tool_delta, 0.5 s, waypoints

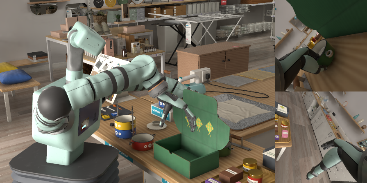R 105 448 1100, 0 100 0, 95 0 -33, 81, tips 13 -10 103, 18 89 104, 3 90 105. L 350 792 1698, 5 98 -20, -21 21 96, 0, tips 12 -32 104, 18 -43 105, 4 -46 105. Base. Camera 812, -1 29 96, 100 4 0

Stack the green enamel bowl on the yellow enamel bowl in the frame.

R500500500500500500500 L500489449t501495498i500503499m500503499 B500500500
